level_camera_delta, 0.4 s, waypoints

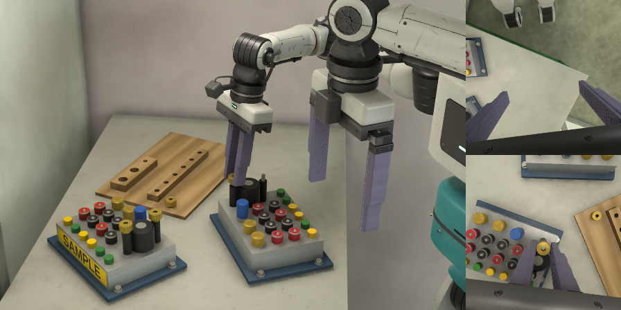R 11 770 1344, -12 99 -7, -52 0 86, 24. L 155 551 909, 0 100 0, 40 0 -91, 128. Base. Camera 894, 0 47 88, 100 -1 0

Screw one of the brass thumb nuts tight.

R500500500508500487514 L500501500 B500500500
